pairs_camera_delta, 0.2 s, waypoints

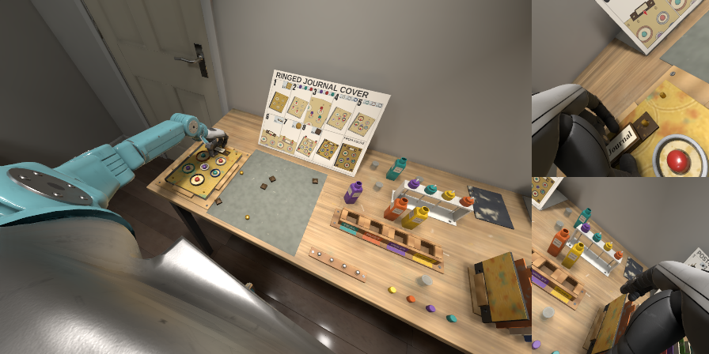R 446 201 312, 0 63 78, 56 -64 52, 96, tips 15 -12 123, 21 106 124, 4 106 125. L -192 -108 835, 0 63 78, -48 68 -55, 19, tips 17 -23 107, 17 -71 108, 6 -43 72. Base. Head 34 51. Camera 599, 0 -63 -78

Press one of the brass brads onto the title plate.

R: position x=+0 y=+0 z=+0 rotation rx=+0.1 ry=+0.0 rz=+0.0 | L: position x=+0 y=+0 z=+0 grip=-1 thumb thumb_x=+0 thumb_y=+0 thumb_z=+0 index index_x=+0 index_y=+0 index_z=+0 middle middle_x=+0 middle_y=-1 middle_z=+2
